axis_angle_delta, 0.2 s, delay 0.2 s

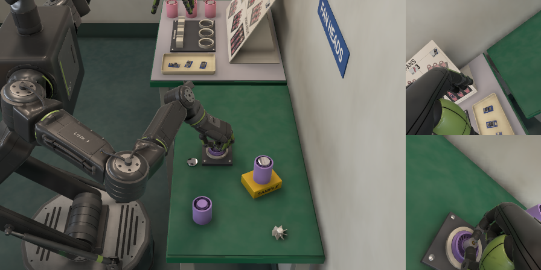R 514 -122 27, 0 -1 -100, 100 -6 1, 4, tips 19 32 108, 18 57 110, 6 45 62, -10 44 55, -22 42 50. L 382 269 272, 0 0 -100, -100 0 0, 96, tips 15 12 123, 21 -106 124, 4 -106 125, -13 -107 122, -28 -104 102. Camera 446 -1043 952, 2 73 -69, 100 -3 0

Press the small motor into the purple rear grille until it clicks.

right position: 0.1 0.0 0.3; gripper: 0.0; thumb: 0.0 0.9 -0.6; index: 0.3 -1.3 -0.8; middle: 0.0 0.0 0.1; ring: 0.0 -0.1 0.1; little: 0.0 0.0 0.1
left position: 0.0 0.0 0.0
